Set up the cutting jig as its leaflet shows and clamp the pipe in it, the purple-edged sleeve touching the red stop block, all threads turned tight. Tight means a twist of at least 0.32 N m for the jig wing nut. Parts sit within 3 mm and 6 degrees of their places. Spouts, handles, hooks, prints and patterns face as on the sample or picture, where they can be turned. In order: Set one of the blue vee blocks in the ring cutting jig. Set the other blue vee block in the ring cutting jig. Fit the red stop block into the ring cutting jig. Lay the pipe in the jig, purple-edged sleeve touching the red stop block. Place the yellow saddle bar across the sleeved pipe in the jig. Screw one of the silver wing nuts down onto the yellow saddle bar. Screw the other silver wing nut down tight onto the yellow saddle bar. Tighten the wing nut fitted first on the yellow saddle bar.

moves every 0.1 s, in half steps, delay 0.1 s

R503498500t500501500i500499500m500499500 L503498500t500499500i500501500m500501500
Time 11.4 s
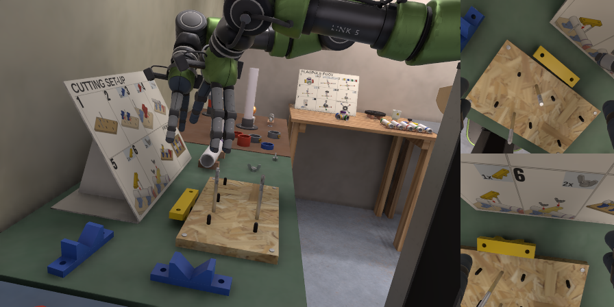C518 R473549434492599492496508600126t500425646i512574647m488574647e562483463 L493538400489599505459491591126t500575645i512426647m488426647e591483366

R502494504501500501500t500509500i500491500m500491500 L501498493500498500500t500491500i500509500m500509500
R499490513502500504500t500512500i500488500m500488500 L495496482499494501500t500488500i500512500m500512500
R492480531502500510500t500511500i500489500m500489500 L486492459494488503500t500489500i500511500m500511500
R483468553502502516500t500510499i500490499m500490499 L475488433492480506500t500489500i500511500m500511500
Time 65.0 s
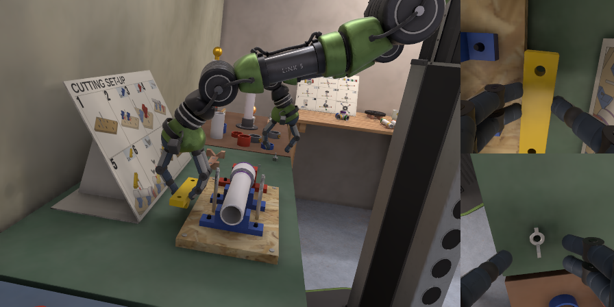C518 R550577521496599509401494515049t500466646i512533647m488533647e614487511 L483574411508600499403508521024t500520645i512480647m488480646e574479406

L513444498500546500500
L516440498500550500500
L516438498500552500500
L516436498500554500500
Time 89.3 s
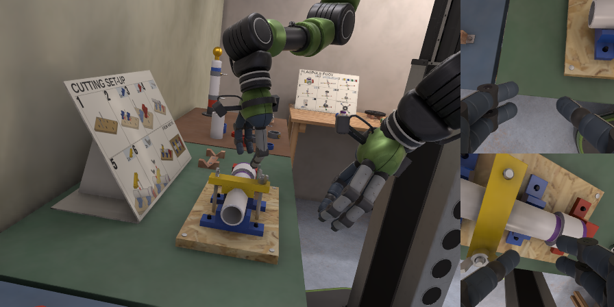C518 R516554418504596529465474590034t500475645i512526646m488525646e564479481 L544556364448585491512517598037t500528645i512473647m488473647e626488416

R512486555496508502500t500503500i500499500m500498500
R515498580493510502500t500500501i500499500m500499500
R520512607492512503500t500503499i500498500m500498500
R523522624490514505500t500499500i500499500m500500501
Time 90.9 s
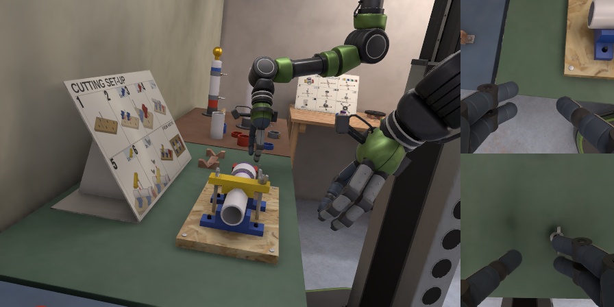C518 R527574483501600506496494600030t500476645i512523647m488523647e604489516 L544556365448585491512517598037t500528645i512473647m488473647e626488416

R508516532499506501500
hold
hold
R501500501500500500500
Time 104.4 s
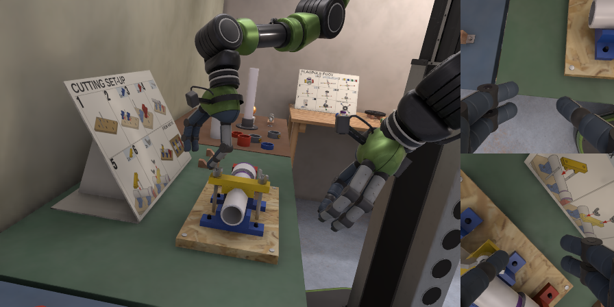C518 R491555417472596507431475567051t500463646i512531646m488531646e556476481 L544556364448585491512517598037t500528645i512473647m488473647e626488416

R563504488503480500500t500507499
R550502465503480500500t500502500
R521500446500480500500
R488498440500480500500t500498501
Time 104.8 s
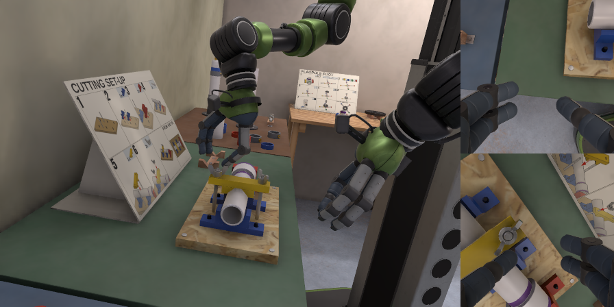C518 R499556414471596504423474558041t500472645i512531646m488531646e561479482 L544556365448585491512518598037t500528645i512473647m488473647e626488416

R459498450500480500500t500496501
R438498466500480500500t500495501
R432496496500480500500t500495501
R437496523499480501500t500497500
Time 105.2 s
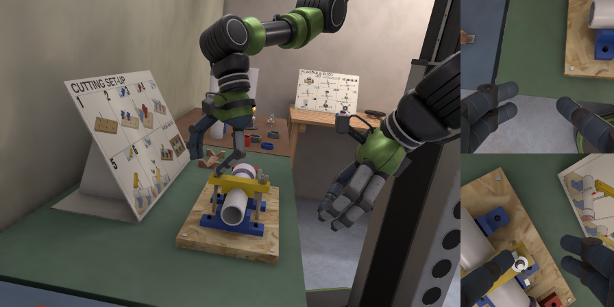C518 R494556408471596502418474550046t500468646i512531646m488531646e555473475 L544556364448585491512517598037t500528645i512473647m488473647e626488416

R459498546499480501500
R486500558499480501500
R520502557500480500500t500504499
R544502547500480500500t500505499
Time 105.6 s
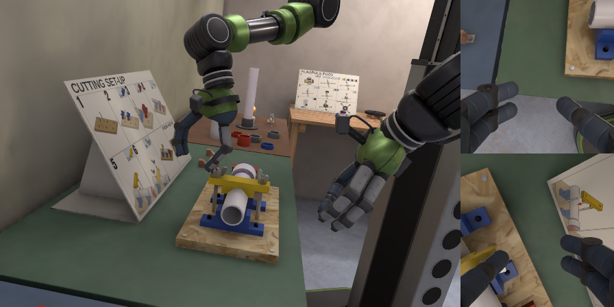C518 R488556413471596497412474540051t500463646i512531646m488531646e551472477 L544556364448585491512517598037t500528645i512473647m488473647e626488416

R560502524501480499500t500507499
R567504502501480499500t500506500
R553502476500480500500
R536502462500480500500t500498501
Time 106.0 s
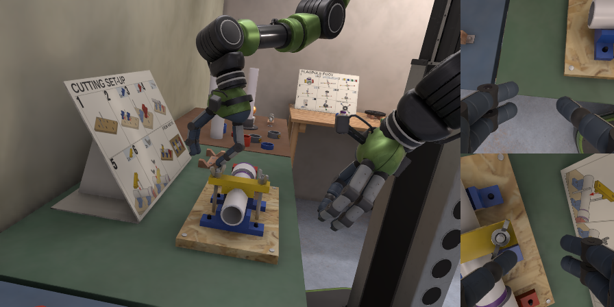C518 R497556415472596494408475531041t500473645i512531646m488531646e558477481 L544556365448585491512517598037t500528645i512473647m488473647e626488416

R516498460500480500500
R503498465500480500500t500496501
Rt500495500
hold
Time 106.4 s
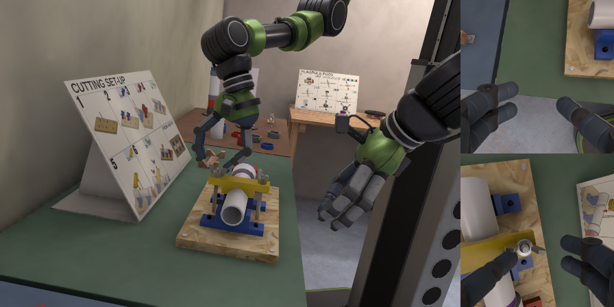C518 R498556410472596492406474522042t500472645i512531646m488531646e556475478 L544556364448585491512517598037t500528645i512473647m488473647e626488416

R503498497500496500500t500495500
Rt500496501
hold
Rt500499500
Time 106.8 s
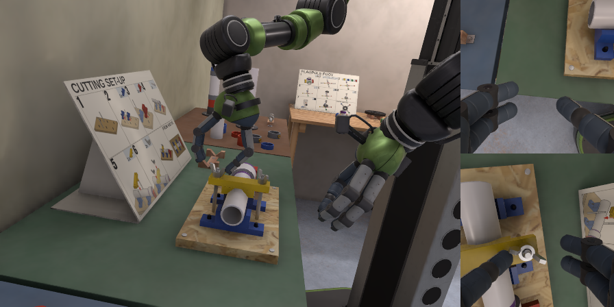C518 R498556409472596491405474519047t500466646i512531646m488531646e556474476 L544556364448585491512517598037t500528645i512473647m488473647e626488416

R500498503t500504500i500496500m500496500
R500494503t500513499i500488500m500488500
R500490503m500488500
R500480503t500501499m500493500
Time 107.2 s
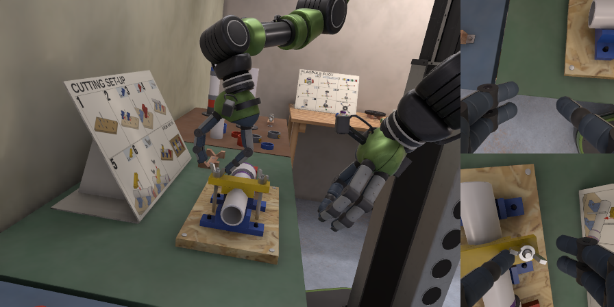C518 R498556409473596491405475519037t500471646i512524647m488524647e555474476 L544556364448585491512517598037t500528645i512473647m488473647e626488416

R499472501499498501500t500511497i500494498m500494498
R499468501500486503500t500523492i500487495m500486495
R500470503501470501500t500533486i500479491m500478491
R503478503503446503500t500528485i500479491m500478490
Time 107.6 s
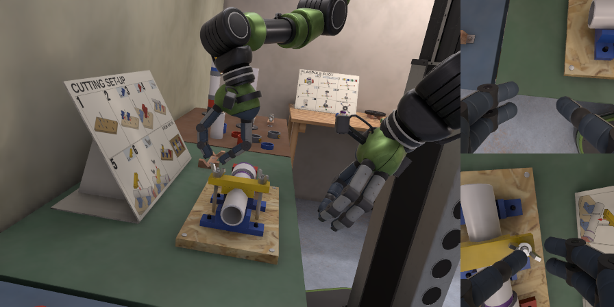C518 R498552409472596490405474516008t500487641i512512643m488512644e556474477 L544556364448585491512517598037t500528645i512473647m488473647e626488416

R503486503502424504500t500517492i500485494m500485494
R503494503503406506500t500485509i500512506m500513506
R503498503503394506500
R501500501504388507500t500484508
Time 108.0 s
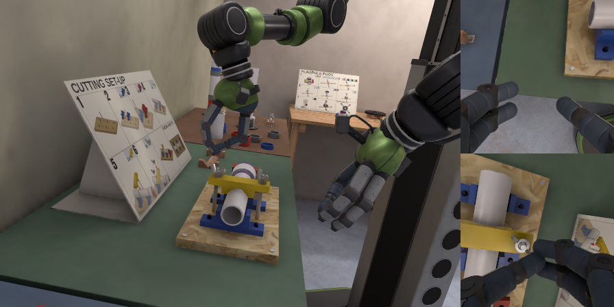C518 R498550409475595481407471477000t500495640i512508643m488507643e555474476 L544556364448585491512517598037t500528645i512473647m488473647e626488416

R503502503504384507500
R501500501504382507500i500502501m500502501
R503500503504382507500
R503502503504382507500
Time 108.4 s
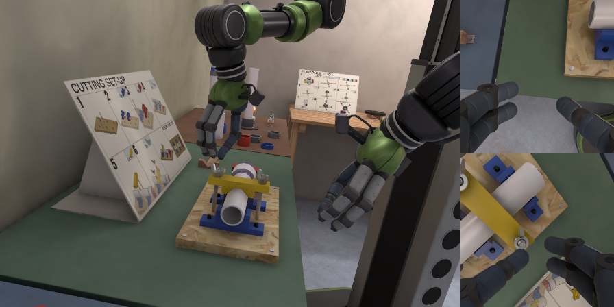C518 R498551408489595470445469422016t500483645i512516646m488516647e553470472 L544556364448585491512517598037t500528645i512473647m488473647e626488416

R501502501504382507500
R501502501504382507500
R503502500504382507500
R503502500504382507500
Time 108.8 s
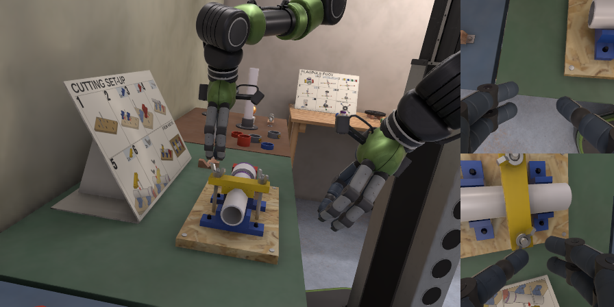C518 R498551408505595470504470405016t500483645i512516646m488516647e552469469 L544556364448585491512517598037t500528645i512473647m488473647e626488416

R503500500503382508500
R503500500503382508500
R503502500503384508500
R503502500503392508500
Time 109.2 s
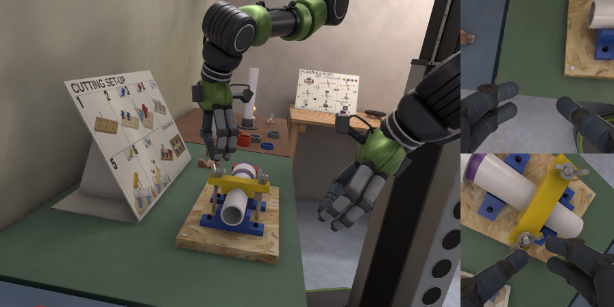C518 R499552407518596479561472426016t500483645i512516646m488516647e554470469 L544556364448585491512517598037t500528645i512473647m488473647e626488416

R501502501504404507500
R501500501503426506500
R501500501502446504500
R501500501
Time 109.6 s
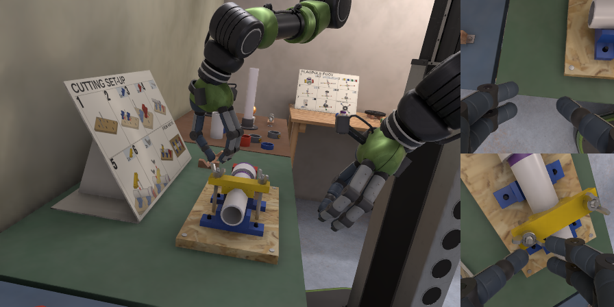C518 R499552407522597489587475456016t500483645i512516646m488516647e556471470 L544556364448585491512517598037t500528645i512473647m488473647e626488416

R501500501500484503500
hold
hold
hold
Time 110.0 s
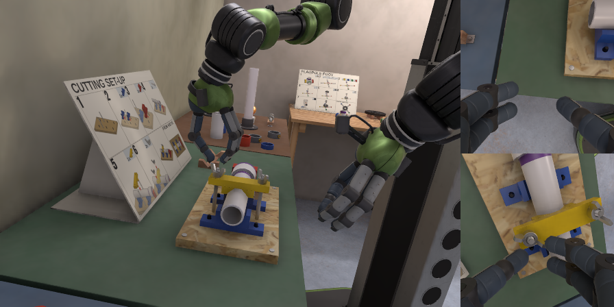C518 R499552407522597492591477465016t500483645i512516646m488516647e556471470 L544556364448585491512517598037t500528645i512473647m488473647e626488416

hold
hold
hold
R502498504
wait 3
R503502503500508500500
R503510503500514500500
R503518503499516499500
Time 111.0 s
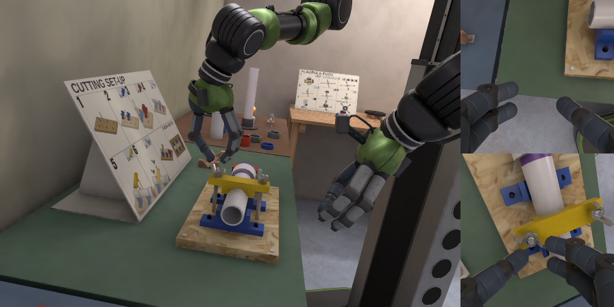C518 R499552408522597492591477465016t500483645i512516646m488516647e557471470 L544556364448585491512517598037t500528645i512473647m488473647e626488416

R501526501499514499500
R500526503499510501500
R500522503499508501500
R502516504500514500500
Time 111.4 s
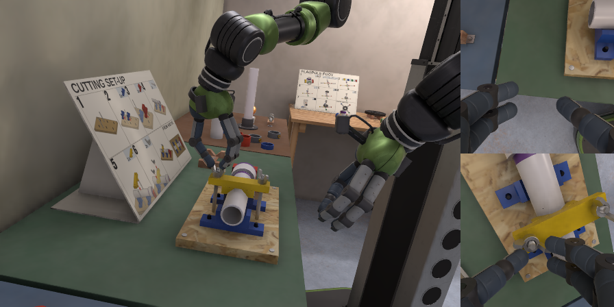C518 R499556407521597490588476458016t500483645i512516646m488516647e555470469 L544556364448585491512517598037t500528645i512473647m488473647e626488416

R502508504500524500500
R502504504500540500500
R500500506500556500500
R502500507500572500500
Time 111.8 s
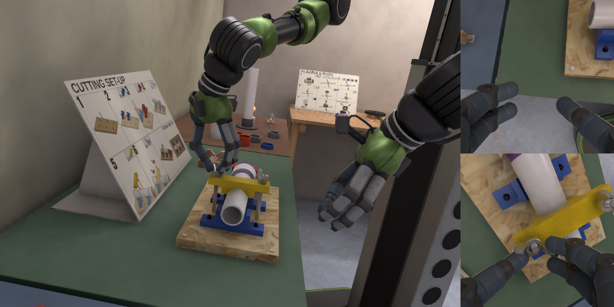C518 R499558407520597487582476448016t500483645i512516646m488516647e554469468 L544556364448585491512517598037t500528645i512473647m488473647e626488416

R500500508500582500500t500499501
R502500510500590500500
R502500510501592499500
R503500508501594499500
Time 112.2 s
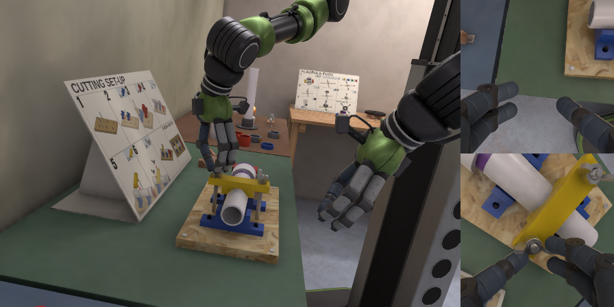C518 R498558408513597480555476420016t500483645i512516646m488516647e553467466 L544556364448585491512517598037t500528645i512473647m488473647e626488416

R503500508501594499500
R505500510500588500500
R505500510500580500500
R504500507500564500500
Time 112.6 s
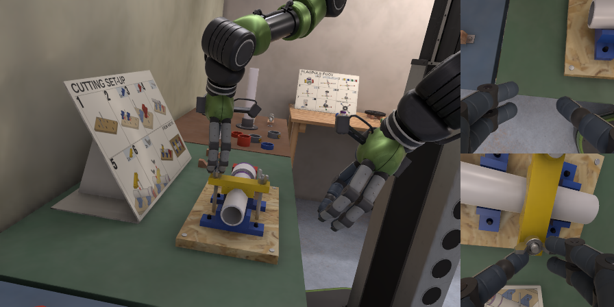C518 R498558409502597476510476403016t500483646i512516647m488516647e551465465 L544556364448585491512517598037t500528645i512473647m488473647e626488416

R504500507501550499500
R503500506499532499500
hold
R503500503
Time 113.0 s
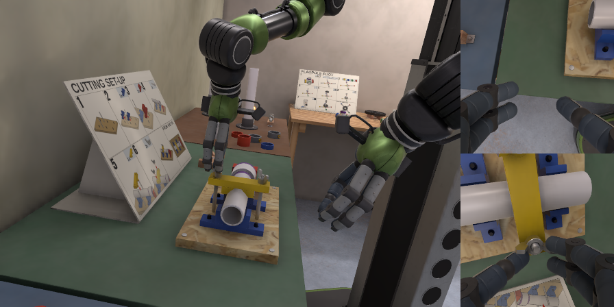C518 R498558409495597477480477405016t500483645i512517647m488516647e550464465 L544556364448585491512517598037t500528645i512473647m488473647e626488416

Rt500498501
R501498501500500500500
Rt500497501
hold
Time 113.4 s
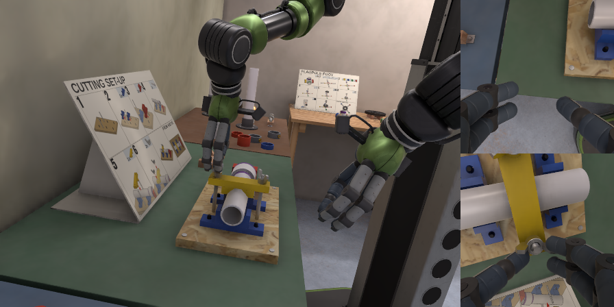C518 R498558409494597477477476406016t500484646i512517647m488516647e550465465 L544556364448585491512517598037t500528645i512473647m488473647e626488416

R503500503t500497500
R503500503500502500500i500498500
R503500503500510500500
R503500503500524500500
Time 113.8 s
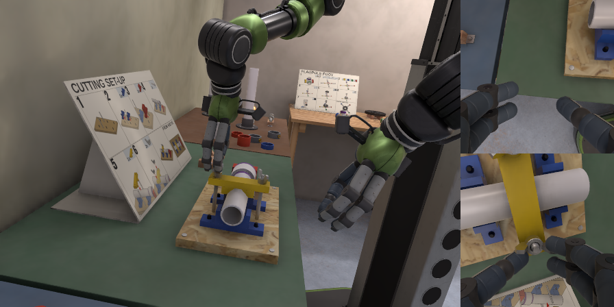C518 R498558409494597477476477406017t500483645i512517647m488516647e550464465 L544556364448585491512517598037t500528645i512473647m488473647e626488416

R503500506500542500500
R504500507500558500500
R507500507500574500500t500498501
R507500507500586500500
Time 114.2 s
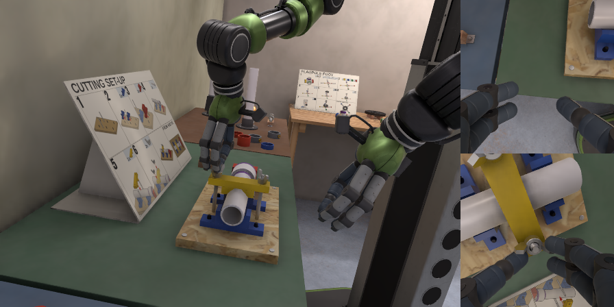C518 R498558410489597479456477413017t500482645i512516647m488516647e549464465 L544556364448585491512517598037t500528645i512473647m488473647e626488416

R507500507499594499500i500499499
R509500505499598499500
R509500505499600499500
R507500504500600500500
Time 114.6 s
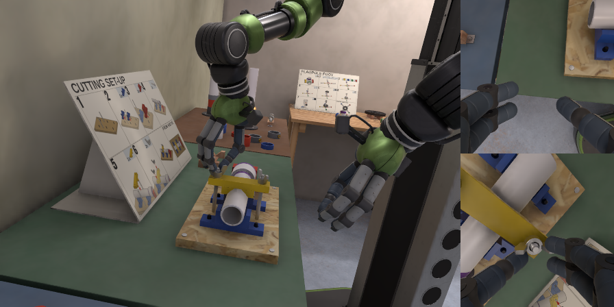C518 R499558410480597488417476449017t500482645i512516646m488516647e550466467 L544556364448585491512517598037t500528645i512473647m488473647e626488416

R509500503500600500500
R509500503500600500500
R509500503499600499500
R507500501499602499500
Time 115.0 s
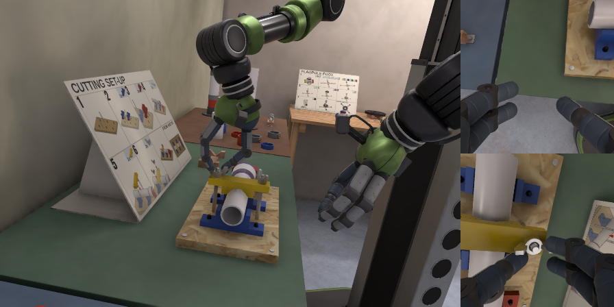C518 R500558410476597498403476492017t500482645i512516646m488516647e551467468 L544556364448585491512517598037t500528645i512473647m488473647e626488416

R507500501499602499500t500499501
R507500501499602499500
R506500500499600499500
R506500500500600500500
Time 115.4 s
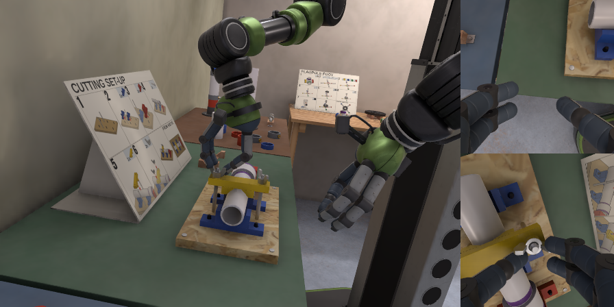C518 R501558410480597511415477548017t500482646i512516646m488516647e553470471 L544556364448585491512517598037t500528645i512473647m488473647e626488416

R506500500500602500500i500500501
R506500497500602500500
R504502498500596500500
R504502498499586501500t500500499i500501500
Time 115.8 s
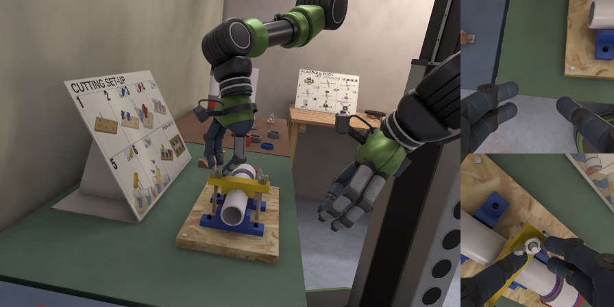C518 R501558409487597520445476580017t500482646i512515647m488516647e554472473 L544556364448585491512517598037t500528645i512473647m488473647e626488416

R504502498499570501500
R503502500499556501500t500501499
hold
R503500503499522501500i500501500
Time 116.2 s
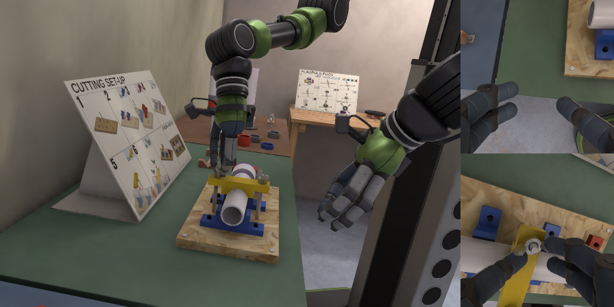C518 R501558409495597523477477594017t500482645i512516646m488516647e556473473 L544556364448585491512517598037t500528645i512473647m488473647e626488416

Rt500501500
hold
hold
Ri500501501
R504500504500506500500t500501500
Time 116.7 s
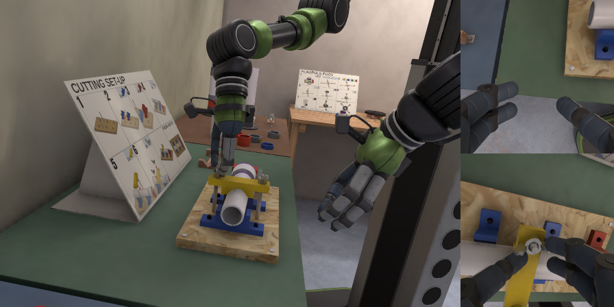C518 R501558409495597523481477596017t500482645i512516646m488516647e556473474 L544556364448585491512517598037t500528645i512473647m488473647e626488416

R503500503500518500500
R503500503500530500500t500502500
R503500503499528499500
hold
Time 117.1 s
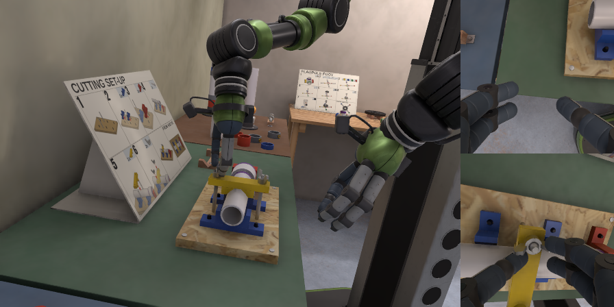C518 R501558409497597523488477597017t500482646i512516647m488516647e556473474 L544556364448585491512517598037t500528645i512473647m488473647e626488416

R504500504500512500500
hold
Ri500501500
hold
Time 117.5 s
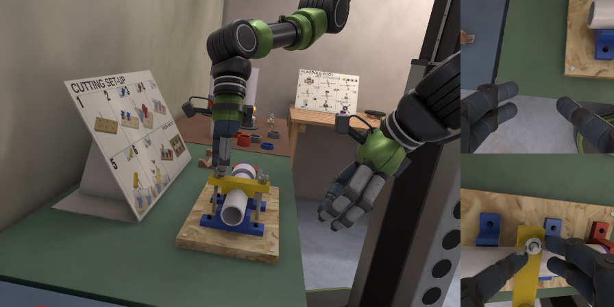C518 R501558408499597523493477597017t500482646i512516647m488516647e556473474 L544556364448585491512517598037t500528645i512473647m488473647e626488416

R504502504500508500500
R503500503500518500500t500502499
R503500503500530500500
R503500503500528500500
hold
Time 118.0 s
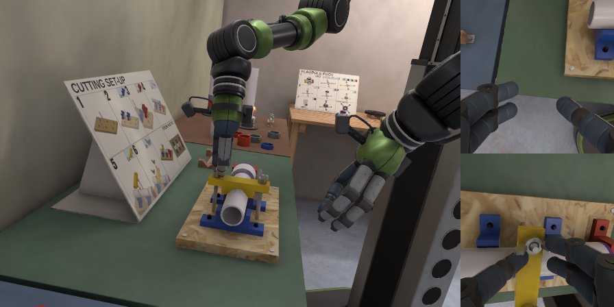C518 R501558408500597523498477597017t500483646i512516646m488516647e556473474 L544556364448585491512517598037t500528645i512473647m488473647e626488416

R504500504499512501500
Ri500501501
hold
hold
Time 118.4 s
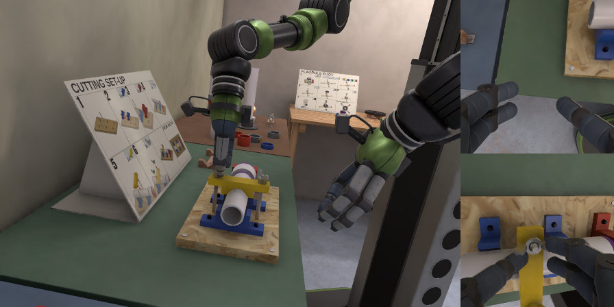C518 R501558408501597523504477597017t500483646i512516646m488516647e557473474 L544556364448585491512517598037t500528645i512473647m488473647e626488416

R503500503500520500500
R503500503500530500500
R503500503500530500500
hold
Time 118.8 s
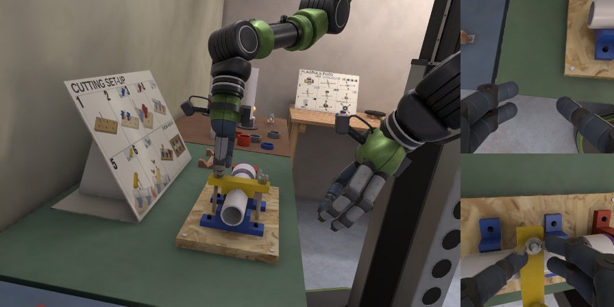C518 R501558408503597523510477597017t500482646i512516647m488516647e557474474 L544556364448585491512517598037t500528645i512473647m488473647e626488416

hold
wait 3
R504500504500508500500
R504500504500506500500
R504500504500498500500
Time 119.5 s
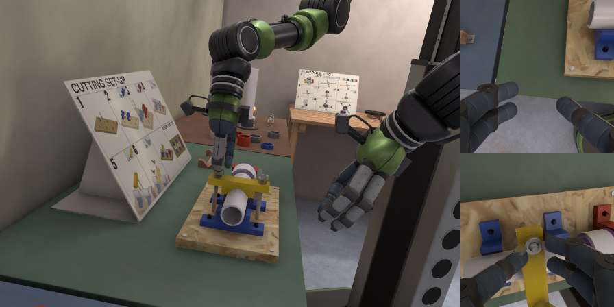C518 R501558408504597523514477596017t500482646i512516647m488516647e557474474 L544556364448585491512517598037t500528645i512473647m488473647e626488416

R503500506500490500500t500503499
R503496506500482500500
R503492506500478500500
R504484507499478501500
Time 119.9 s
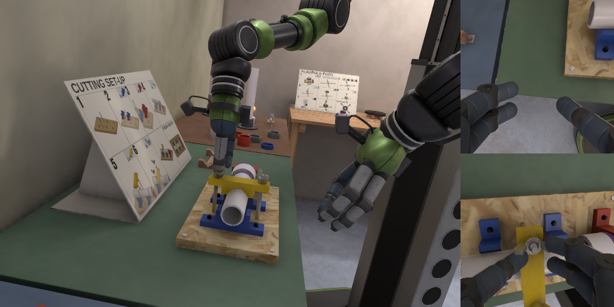C518 R501558408502597523506477597017t500482645i512516647m488516647e557473474 L544556364448585491512517598037t500528645i512473647m488473647e626488416

R504476504499480501500i500502500
R507468504502476507500
R510468501507466513500i500501500
R514478500512446522500t500499501i500499500
